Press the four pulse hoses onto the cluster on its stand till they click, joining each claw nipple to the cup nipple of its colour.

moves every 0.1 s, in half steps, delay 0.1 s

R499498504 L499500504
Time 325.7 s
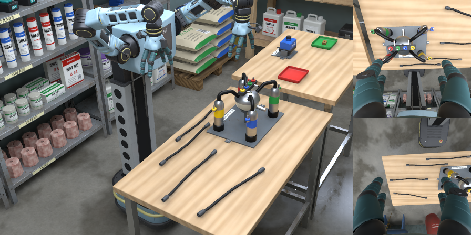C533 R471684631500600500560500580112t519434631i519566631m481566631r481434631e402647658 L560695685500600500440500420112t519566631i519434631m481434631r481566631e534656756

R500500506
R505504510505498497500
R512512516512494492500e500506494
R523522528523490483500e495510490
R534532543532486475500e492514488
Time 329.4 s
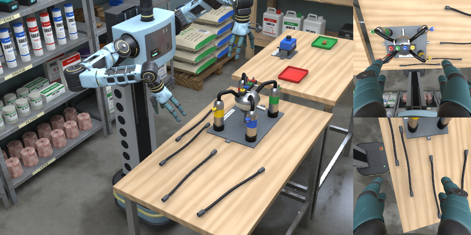C533 R477740634526596511570488430112t519434631i519566631m481566631r481434631e388697641 L560695685500600500440500420112t519566631i519434631m481434631r481566631e534656756

R472490486492502512500
hold
hold
hold
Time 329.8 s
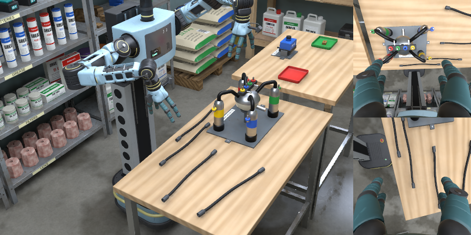C533 R475739633523597508570489430112t519434631i519566631m481566631r481434631e387696641 L560695685500600500440500420112t519566631i519434631m481434631r481566631e534656756

hold
hold
hold
hold
R499496504
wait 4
L496502499497500503500
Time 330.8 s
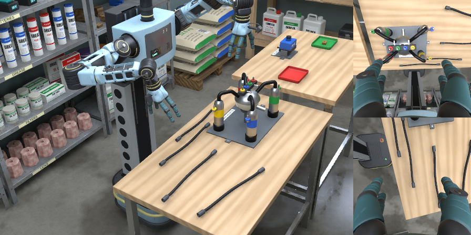C533 R475738633523597508570489430112t519434631i519566631m481566631r481434631e387696641 L560695685500600500440500420112t519566631i519434631m481434631r481566631e534656756

L488510487489498509500
L474520466479496521500
L457528446465492536500
L437526426454484552500
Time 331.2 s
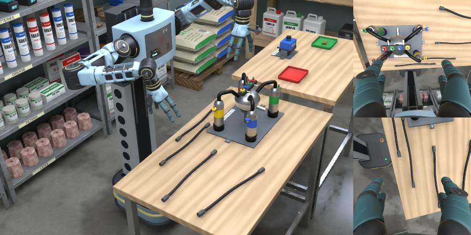C533 R475738633523597508570489430112t519434631i519566631m481566631r481434631e387696641 L556697680490599491442487420112t519566631i519434631m481434631r481566631e537658756

L421514411445472569500
L406496404444454584500
L398478401451436604500
L401458407467420625500e550550534
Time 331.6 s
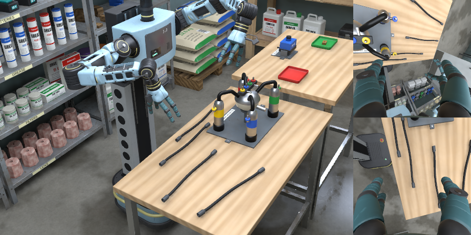C533 R475738633523597508570489430112t519434631i519566631m481566631r481434631e387696641 L541698663457579457476444421112t519566631i519434631m481434631r481566631e545665760

L418438414482408647500e549552535
L449426428500402669500e548556540
L487426443517398686500
L523452462537398703500
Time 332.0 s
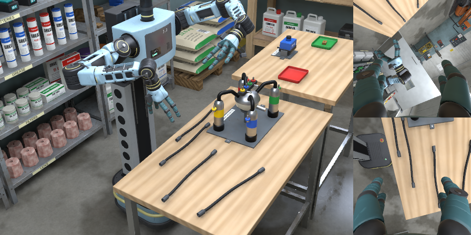C533 R475739633523597508570489430112t519434631i519566631m481566631r481434631e387696641 L530685647444520420576474441112t519566631i519434631m481434631r481566631e553673767

L547498480557402716500
L564530503566408724500
L578522529560414722500
L587502561550416707500
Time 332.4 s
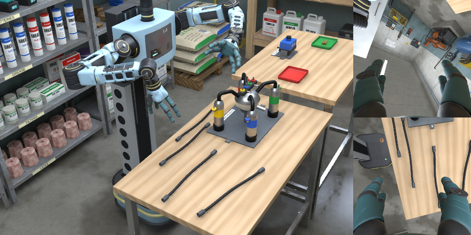C533 R475739633523597508570489430112t519434631i519566631m481566631r481434631e387696641 L540686645478503402563577488112t519566631i519434631m481434631r481566631e559683776

L585496591546420687500
L565510616546428669500e517542574
L535528632548436652500e511534572
L506542644549442632500e507530570
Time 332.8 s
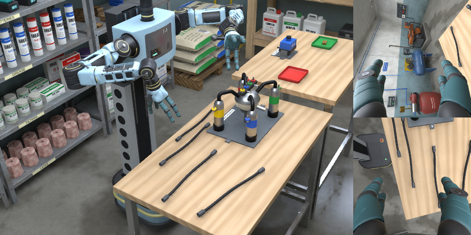C533 R475738633523597508570489430112t519434631i519566631m481566631r481434631e387695641 L552688662510526404462590520112t519566631i519434631m481434631r481566631e562691788

L485548647551450612500e502524561
L472546646551458590500e499518555
L466540638548464572500e499518547
L467536625544470555500e497512540
